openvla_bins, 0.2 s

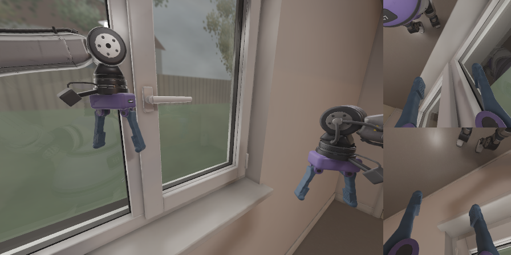R 354 186 373, 0 98 22, -98 -5 20, 100. L -178 42 340, 0 98 22, -98 -4 20, 100. Camera 1427, 0 -98 -22

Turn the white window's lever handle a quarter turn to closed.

128 128 128 128 128 128 179 128 128 128 128 128 128 255
